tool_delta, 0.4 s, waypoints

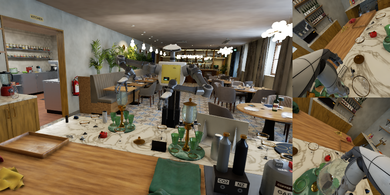R -232 311 1733, 0 100 1, -67 0 -74, 104, tips 8 -14 131, 25 112 135, 6 117 133, -11 117 129. L 161 403 1496, 0 100 0, 67 0 75, 77, tips 11 -4 134, 26 -97 136, 7 -98 135, -11 -44 71. Base. Camera 702, 1 21 98, 100 -3 0

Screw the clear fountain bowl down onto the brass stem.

R499496500500501413500t500500500i500504498m500500501 L499500500500500500501t500501500m500500500r500500499 B500500500
